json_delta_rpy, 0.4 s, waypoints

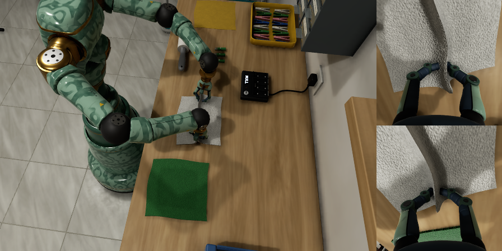R 478 -202 13, 2 14 -99, 98 -21 -1, 3, tips 0 -11 96, 0 3 93. L 469 -41 13, -7 -33 -94, -98 21 0, 3, tips 0 12 95, 0 -2 93. Camera 497 -662 920, -6 48 -87, 99 13 0

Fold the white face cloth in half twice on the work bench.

{"right": {"position": {"x": -0.3, "y": -0.2, "z": 1.7}, "rotation": {"roll": 0.0, "pitch": -0.1, "yaw": 0.5}, "grip": 0.00, "thumb": {"thumb_x": 0.0, "thumb_y": 13.9, "thumb_z": -6.3}, "index": {"index_x": 0.0, "index_y": -13.9, "index_z": -7.3}}, "left": {"position": {"x": -0.2, "y": -0.3, "z": 2.1}, "rotation": {"roll": 0.0, "pitch": -0.1, "yaw": 0.5}, "grip": 0.00, "thumb": {"thumb_x": 0.0, "thumb_y": -13.0, "thumb_z": -5.0}, "index": {"index_x": 0.0, "index_y": 12.0, "index_z": -6.5}}}
